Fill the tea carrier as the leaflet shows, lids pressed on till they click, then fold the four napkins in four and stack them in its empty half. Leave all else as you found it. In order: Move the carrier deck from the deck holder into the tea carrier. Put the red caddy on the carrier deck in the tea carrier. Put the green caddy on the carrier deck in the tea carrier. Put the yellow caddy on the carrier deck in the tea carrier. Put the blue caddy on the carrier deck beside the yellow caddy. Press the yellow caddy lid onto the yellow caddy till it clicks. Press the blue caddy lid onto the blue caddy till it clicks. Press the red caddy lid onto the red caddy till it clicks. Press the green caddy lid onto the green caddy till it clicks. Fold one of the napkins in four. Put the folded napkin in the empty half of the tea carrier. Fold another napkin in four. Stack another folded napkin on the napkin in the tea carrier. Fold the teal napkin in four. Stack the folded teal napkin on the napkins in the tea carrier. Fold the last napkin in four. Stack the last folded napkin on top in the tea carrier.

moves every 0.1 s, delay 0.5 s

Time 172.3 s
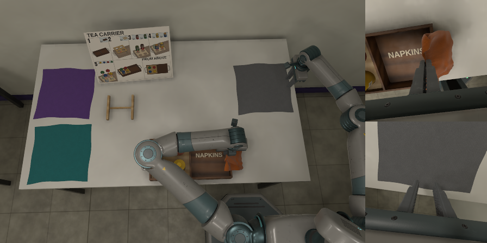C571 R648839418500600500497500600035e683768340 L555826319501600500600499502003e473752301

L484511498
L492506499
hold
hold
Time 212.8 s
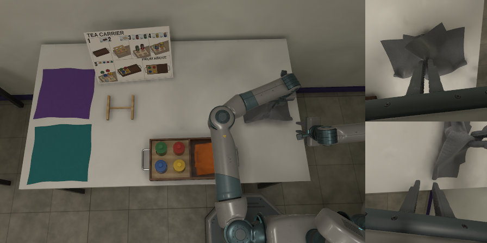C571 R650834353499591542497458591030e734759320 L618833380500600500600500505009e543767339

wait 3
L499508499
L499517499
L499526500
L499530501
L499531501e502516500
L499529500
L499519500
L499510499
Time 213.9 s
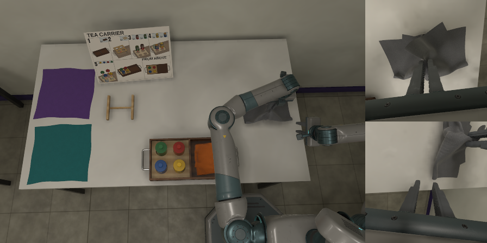C571 R650834353499591542497458591030e734759320 L618837380500600499600500505009e543768339

hold
hold
hold
hold
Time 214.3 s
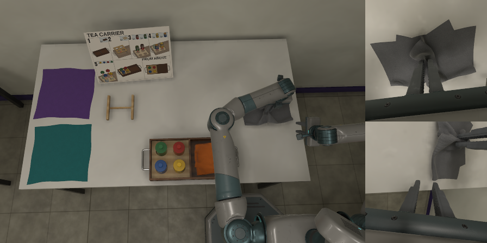C571 R650834353499591542497458591030e734759320 L618847381500600500600500505009e544774339

L500498499500500500522
L500496499
hold
hold
hold
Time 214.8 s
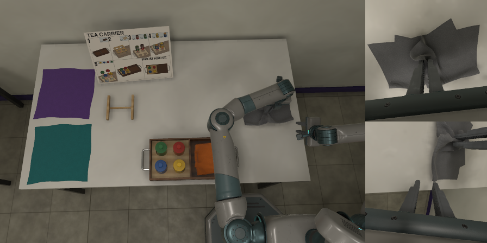C571 R650834353499591542497458591030e734759320 L618848381500600500600500505009e544775339

hold
hold
L498489499500501500500
R499499499500500500503 L497478499500503500503
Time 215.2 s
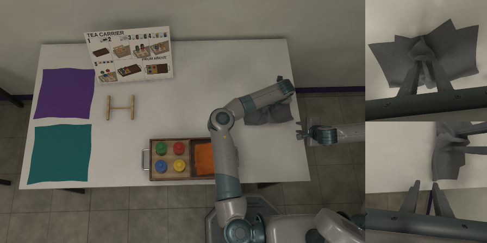C571 R650834353499591542497458591030e734759320 L618848381500600500600500505031e544775339

R499499500499500500500 L494468498500508500500
R499499501498500500500 L492465495500513500500
R499499503497500500500 L489470493500517500500
R499499504496500500500 L486478492500520500500
R498499505496500500500 L484486492500523500500
R498500504495500500500 L484491491500524500500
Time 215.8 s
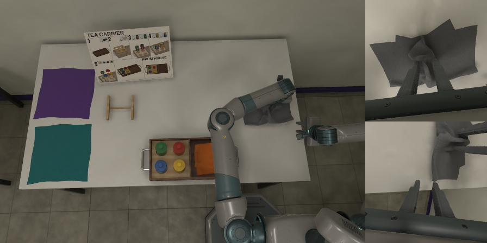C571 R650834353499591542497458591034e734759320 L618845381500600500600500504032e544773339

R498500505495500500500 L484495490500524500500e483496497
R499500505495500499500 L484496490500523500500
R499500505495500499500 L484498490500523500500
R499500505495500500500 L484499490500524500500
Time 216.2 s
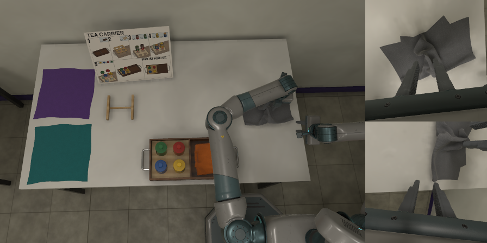C571 R650834354498592539497461592033e734759320 L615836379500600500599500487034e540768339

R498501506494500500500 L485500490500524500500
R498501507494500500500 L485500490500524500500
R498501507494499500500 L486500490500524500500
R498501508494499500500 L486501491500523500500
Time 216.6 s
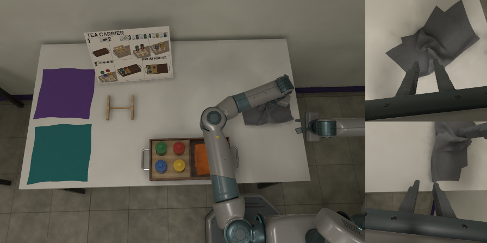C571 R650834356499594534497466594033e733758321 L610833377500600500592500462034e534767338

R497502508493499500500 L486502491500523500500
R497503509493500499500 L486503491500523500500
R497503509492500499500 L486504491500524500500
R497503510492499499500 L487504491500524500500
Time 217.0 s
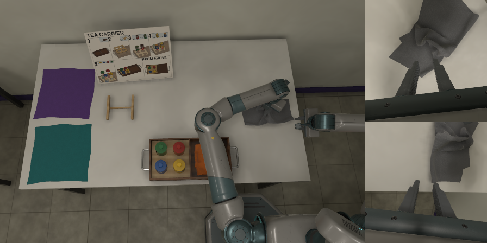C571 R649835358499596528497472596033e732758321 L606834374500600500579500439034e529767337

R497503511492499500500 L488505491500524500500e490503497
R497504511492499500500e493503505 L488505491500523500500e489502496
R497504511492499499500 L488506491500523500500
R497504511492499499500 L487506491500523500500
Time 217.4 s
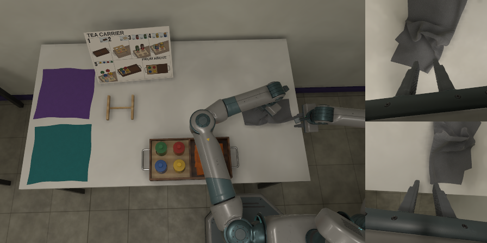C571 R649836361499598520496480598033e730759323 L601834371500600500560500420034e524768335

R496503511492499499500 L488506492500523500500
R497503510493500500500 L489506493500521500500
R498502506495500500500 L493504494500515500500
hold
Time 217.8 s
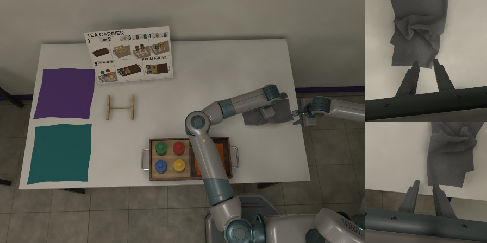C571 R648837365499599511496489599033e727760325 L597836369500600500537500407034e519769334

hold
hold
hold
R500506500500499500500 L501506498500500501497
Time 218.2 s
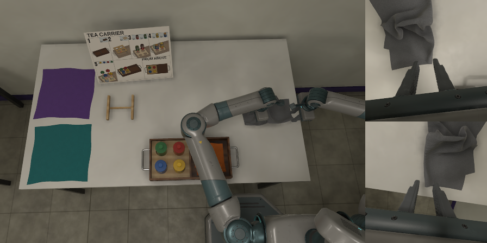C571 R647839369500600502495498600033e722761328 L593838366500600500513500401034e515770332

R501513500500498500497 L502513498
R501521500500497500500 L503520497500501500500
R501524500501496500500 L504524497
R501524499 L503524497
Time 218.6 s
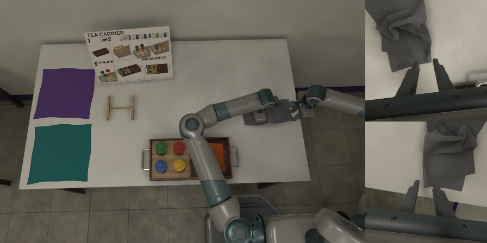C571 R647839369500600500495500600033e721761328 L592839366500600500505500400034e514771332

R501522499500497500500 L503522497500501500500
R501518499 L502518498
R500515499500499500500e497508502 L501514498
R500512499e498505501 L500512498
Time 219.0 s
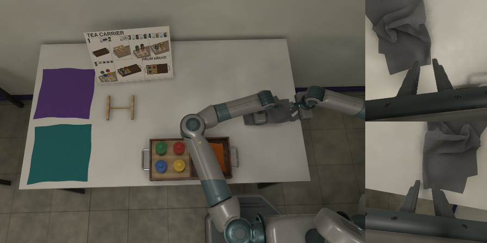C571 R647843370500600499492501600030e721763329 L593844365500600500505500400031e515773332

R500509499 L500510499e501504500
L500507499
R499502499
hold
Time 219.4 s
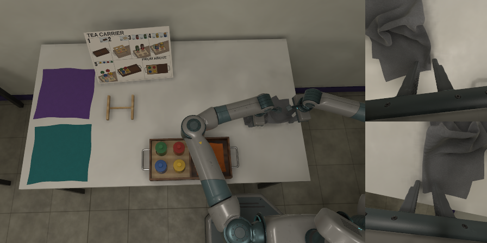C571 R648851370500600499489501599030e721768329 L594851365500600500504500400031e515777332

hold
R500500499
hold
R500500499500500500494 L500500499500500500492
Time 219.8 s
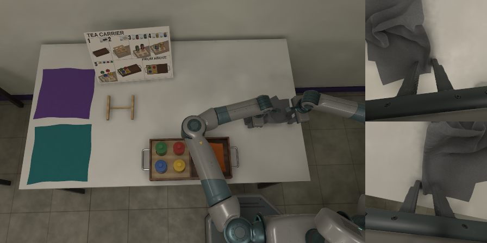C571 R648854370500600500489500599030e721769329 L594854365500600500504500400031e516779332

hold
hold
hold
hold
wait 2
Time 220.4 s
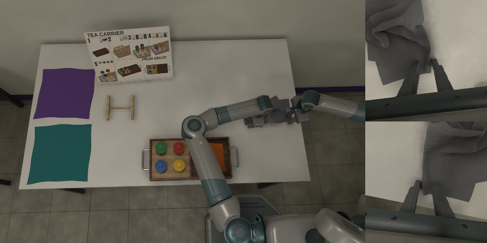C571 R648854370500600500489500599027e720769329 L594854365500600500504500400023e516779332

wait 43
R500500499500500500493 L499500499500500500494
hold
hold
hold
R500500499500500500494 L500500499500500500494
hold
R500500499500500500496 L500500499500500500495
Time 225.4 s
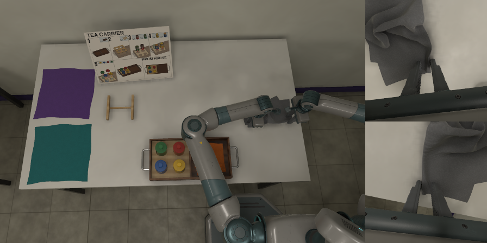C571 R648854370500600500489500599018e720769329 L594854365500600500504500400018e516779333

hold
hold
R500500499500500500495
hold
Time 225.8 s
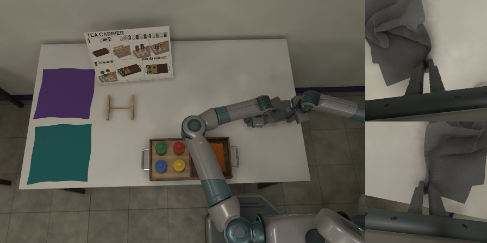C571 R648854370500600500489500599012e720769329 L594854365500600500504500400012e516779332

hold
hold
hold
hold
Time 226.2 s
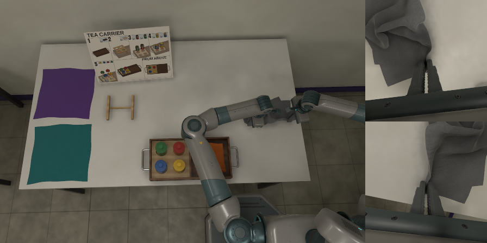C571 R648854370500600500489500599002e720769329 L594854365500600500504500400007e516779332

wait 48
R500493500 L499494501
R500486502500501500500 L498487503
R501479505 L497479506
R501474507500502500500 L496475509500500500495
R501471511 L496472513
R501470516500502500500 L495471517
R501470520 L494470521
R500470523 L494469523
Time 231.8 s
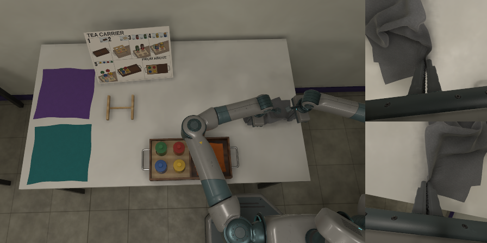C571 R648852370500600500490500599002e721768329 L594852365500600500504500400005e516778333

R501470523500501500500 L493469525
R501469524500502500500 L493469525
R502469524 L493470525501499500500
R501469524501502500500 L494469525
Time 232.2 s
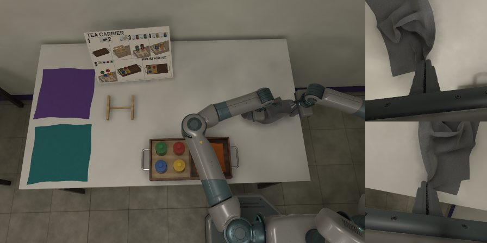C571 R648843374500600500492500600002e720764329 L593843370500600500504500400002e516774333

R501470524e483487505 L493469525
R501470524e480485506 L493470525
R500470525501501499500 L493470527
R500472525 L494472527e520484505
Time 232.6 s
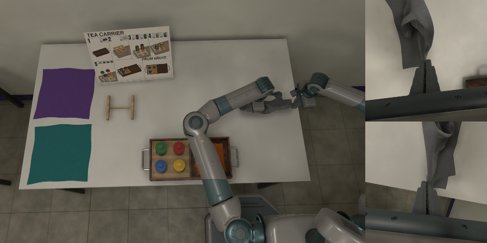C571 R649834382500600499493501600002e717760330 L590834378500600500504500400002e518769333

R500474524 L494475525e520485505
R500479520 L496478522e519487504
R500486513 L497486514
hold
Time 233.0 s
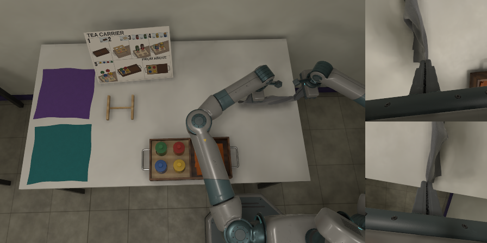C571 R649824390500600500494500600002e712756332 L588824387500600500505500400002e521764334

R501496502
R500498500500500500500
hold
R500499499 L499499499
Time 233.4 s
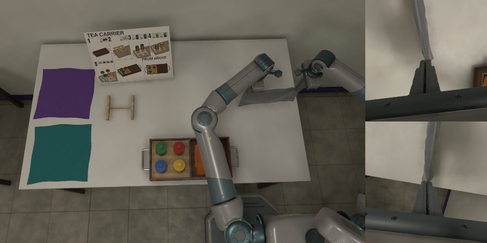C571 R649817398500600500495500600002e706752333 L587817395500600500505500400002e526759335

hold
hold
hold
hold
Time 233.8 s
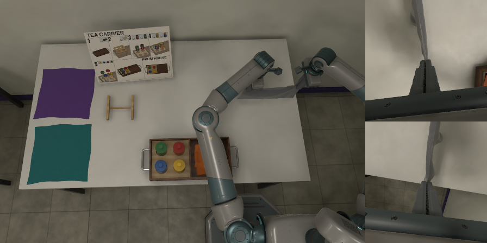C571 R649815399500600500495500600002e704751334 L587815396500600501505501400002e527758335

hold
hold
hold
hold
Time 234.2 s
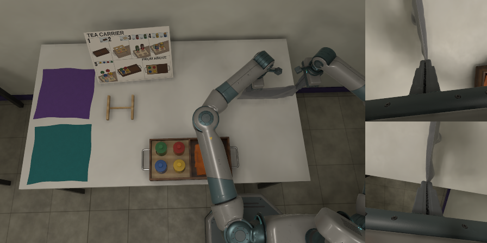C571 R649815399500600500495500600002e704751334 L587815396500600500505500400002e527757335

hold
hold
hold
hold
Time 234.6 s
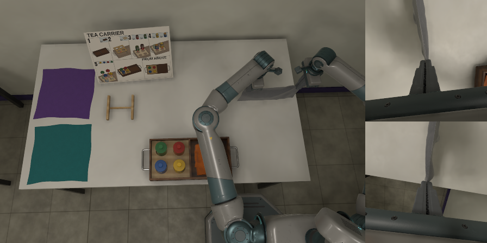C571 R649815399500600500495500600002e704751334 L587815396500600500505501400002e527757335

hold
hold
hold
hold
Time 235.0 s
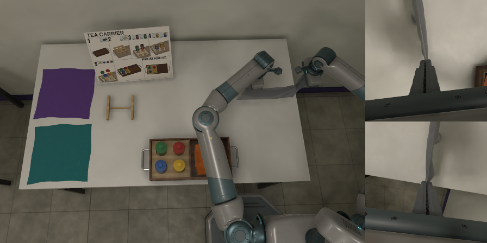C571 R649815399500600500495500600002e704751334 L587815396500600500505501400002e527757335

hold
R501502491 L500502491
R501506483 L500506483
R502509475501500500500 L501509475501500500500
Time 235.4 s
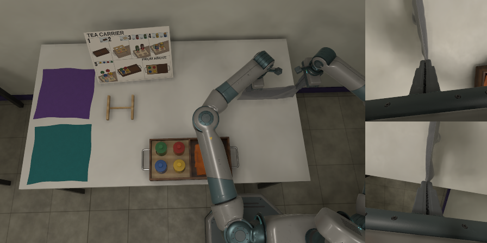C571 R649815399500600500495500600002e704751334 L587815396500600500505500400002e527757335

R502511471502500500500 L501511471502500500500
R502512469503500500500 L501512469503500500500
R502513468504500500500 L501513468504500500500
R502513468505500501500e525503490 L501513469505500500500
R502513469506500501500 L501513469506500500500e480505493
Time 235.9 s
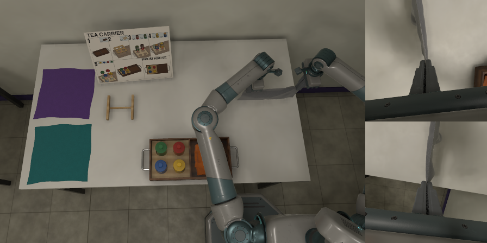C571 R649816398500600500495500600002e706752333 L587816394500600501505501400002e526758335

R502513469508500501500 L501513469507500500500
R502513470510500500500 L501513470509500501500
R502514470511500500500 L501514470511500501500
R502514471512500501500 L501514471512500501500
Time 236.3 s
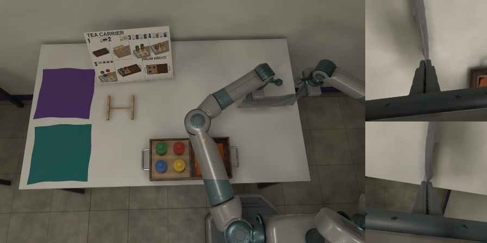C571 R649820389500600504495497600002e714753330 L587820385500600504505504400002e518760333

R502516472513500501500 L501515472513500500500
R501517473513500501500 L501517474513500501500
R501519474513500501500 L501518475512500501500
R501519475512500501500 L501519476512500501500
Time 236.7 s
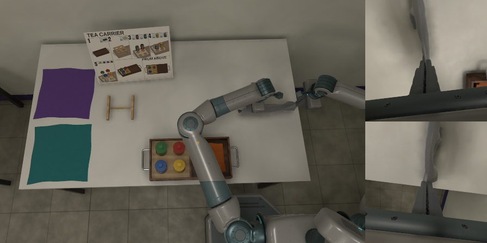C571 R650825379500599512495488599002e723753326 L588825376500599512505512401002e512762331

R502520476512500501500 L501520476512500501500
R501520476512500501500 L501520476512500501500
R501519477511500501500 L501519477511500500500
R501518478511500500500e505516499 L500519478511500500500
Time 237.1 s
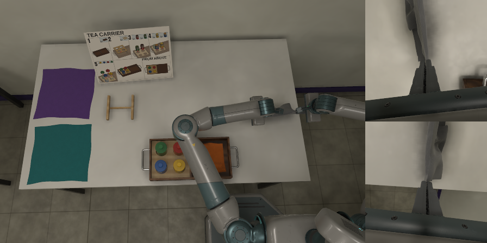C571 R651830371499597526495474596002e730755322 L588830368499596526505526404002e507764329

R501517480510500500500e502516500 L500517480510500500500e504515501
R501517482510500500500e501517501 L500517482510500501500
R500516483509500501500 L501516483509500501500
R501516483509500501500 L501516484509500501500
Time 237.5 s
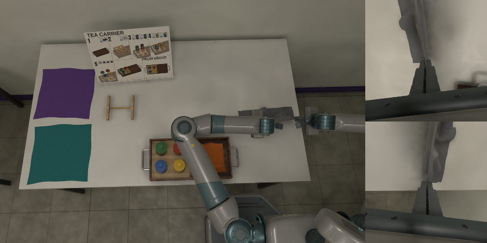C571 R651836364498592539495461592002e734760320 L588836360498592539504539408002e506768328

R501515484509500501500 L501516483509500501500
R501515484509500500500 L501515484509500501500
R500514484509500500500 L500515483509500500500
R500514484509500500500 L500514485508500500500
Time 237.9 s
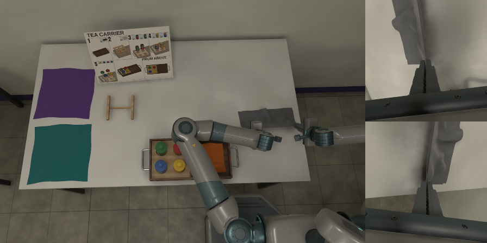C571 R651842357498587550496450587002e735765320 L589842354498587550504550413002e506773329

L500509489506500500500
R500505493
L499501497
hold
